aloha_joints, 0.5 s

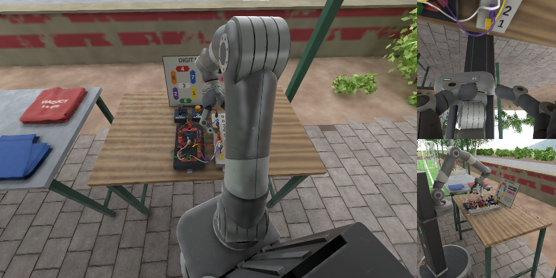R joints 24 23 9 102 -50 123 47, 381 -118 1031, -69 10 -72, -18 -98 3, 25, tips 0 -26 158, 30 124 157, 0 23 160, -30 123 158. Torso joints 697. Base. Head -26 53. Camera 6 124 1558, 54 -26 -80, -44 -90 0
[0.414, 0.409, 0.165, 1.779, -0.871, 2.147, 0.818, 0.17, 0.000, -0.026, 0.158, 0.030, 0.124, 0.157, 0.000, 0.023, 0.160, -0.030, 0.123, 0.158, 0.697, 0.000, 0.000, 0.000, -0.450, 0.921]

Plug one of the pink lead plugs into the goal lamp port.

[0.416, 0.411, 0.163, 1.777, -0.873, 2.149, 0.814, 0.16, 0.000, -0.026, 0.158, 0.030, 0.124, 0.157, 0.000, 0.023, 0.160, -0.030, 0.126, 0.156, 0.697, 0.055, -0.005, -0.178, -0.450, 0.921]
